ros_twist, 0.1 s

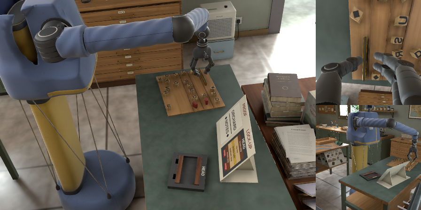R 767 135 71, -1 -1 -100, -99 -16 1, 26, tips 0 -26 177, 15 23 178, -15 24 178. Camera 592 -1601 1289, -5 77 -64, 100 0 -7

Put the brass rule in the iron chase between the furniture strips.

twist: {linear: {x: 0.011, y: 0.043, z: -0.029}, angular: {x: 0.00, y: -0.05, z: 0.06}}
gripper: {position: 0.027}
thumb: {thumb_x: 0.000, thumb_y: 0.000, thumb_z: 0.000}
index: {index_x: 0.000, index_y: 0.000, index_z: 0.000}
middle: {middle_x: 0.000, middle_y: 0.000, middle_z: 0.000}
